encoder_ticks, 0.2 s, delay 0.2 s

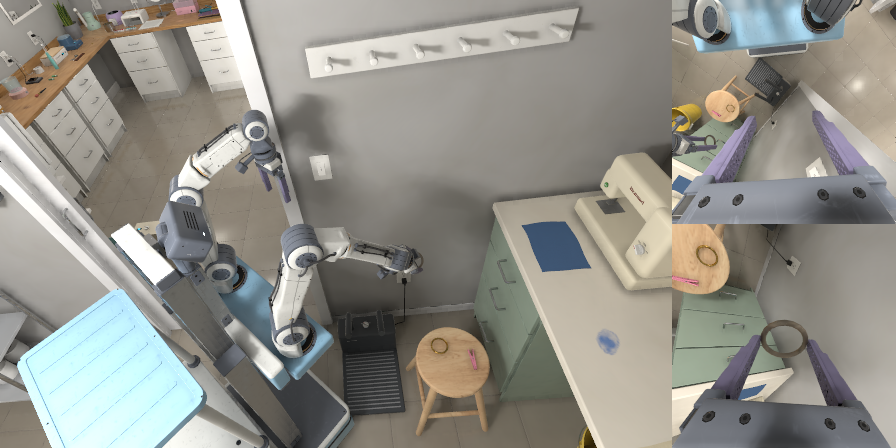R joints 30 12 120 56 31 -47, 725 -319 968, 60 15 -79, 33 85 41, 66. L joints -32 -3 68 0 115 33, 506 41 1255, 0 0 -100, 0 100 0, 80. Torso joints 614. Camera 61 -775 2035, 43 54 -73, 68 -72 -13
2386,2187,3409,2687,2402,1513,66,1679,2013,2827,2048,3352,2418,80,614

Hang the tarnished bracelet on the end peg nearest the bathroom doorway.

2331,2053,3365,2774,2437,1503,57,1679,2013,2828,2048,3352,2418,80,614
